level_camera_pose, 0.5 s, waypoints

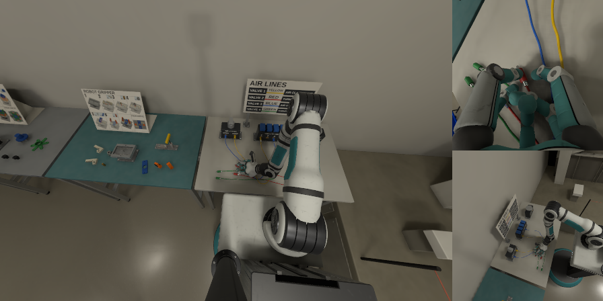R 99 932 422, -61 69 38, 59 72 -36, 29, tips 0 -27 147, 23 -8 147, -10 -14 110, 13 -19 86, -23 -8 147. Base. Camera 940, 0 86 51, 100 0 0
R525733356439569538559572464029t500500500i500500500m500500500r500500500l500500500 B500500500

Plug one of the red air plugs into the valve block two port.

R525732356439569537559572464030i501501499m497497490r499502507l500501500
